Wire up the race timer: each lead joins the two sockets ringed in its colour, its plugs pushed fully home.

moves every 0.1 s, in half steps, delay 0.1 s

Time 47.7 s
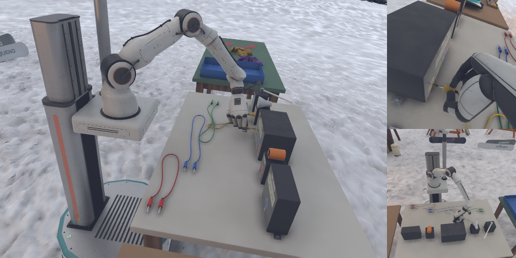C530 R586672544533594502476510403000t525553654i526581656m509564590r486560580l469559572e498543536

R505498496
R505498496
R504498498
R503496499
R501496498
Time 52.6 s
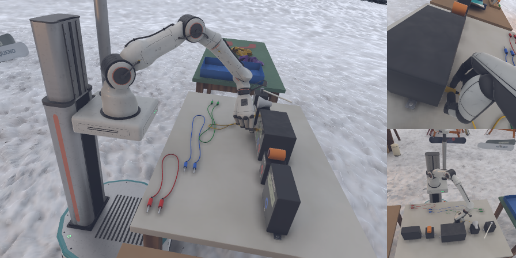C530 R594671542534594501476510403003t522549655i526584657m509564588r486562580l468559572e502548535

R494480499t501497500i499503500m500499512r500497509l501497508
R486464501t501499500m500500509r500499506l500499505
R470452504m500501507l501499504
R451448509500498500500t501498500i500501500m500500503r500500503l501500502
R428454525498494499500m500500502r500500503l501500502
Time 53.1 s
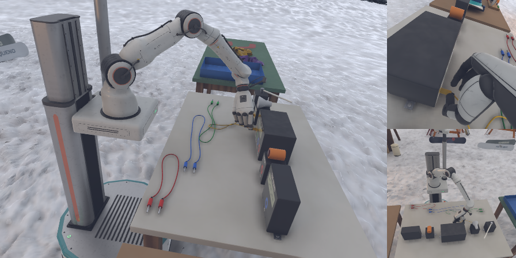C530 R591665543535594502477510403010t524545655i525589657m509562603r486558589l469556580e498542534

R416466537497486501500r500500503l501500503
R427478546497470501500m500500501r500500503
R445486547496456502500r500499502l501500502
R455492546496450502500l500500501
R460492546497448501500r500499501
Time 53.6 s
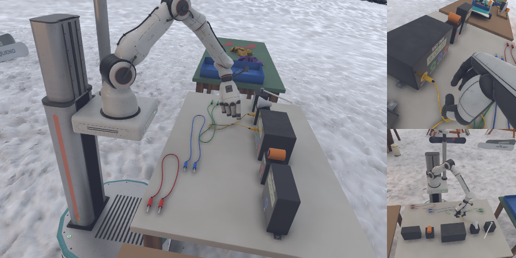C530 R573657553534594507499508400012t525543655i525590657m509562605r486558593l470556584e484527535

R461490547497448501500
R463490548497448501500
R464492546497448501500
R464492546498450499500
R466492547498450499500
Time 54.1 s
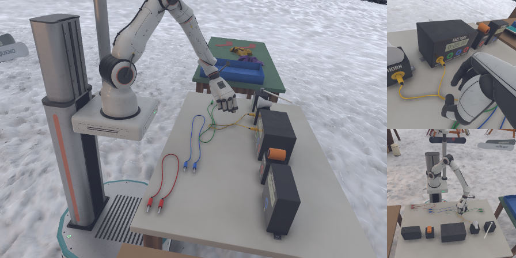C530 R562655567527594519547505412012t525543655i525590657m509562605r486557594l469556584e473519534

R468492548498450499500
R469492549499450497500
R469492549499450497500
R468494548499450497500
R468494551501450498500
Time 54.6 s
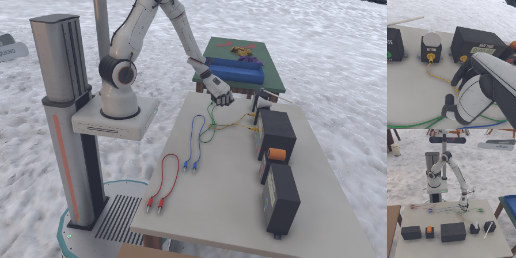C530 R553654581517595528583502444012t525543655i525590657m509562605r486557594l469556584e465514532

R468494551501452498500
R467492553501458498500
R466492554501474498500
R471492550501486498500
R483494529
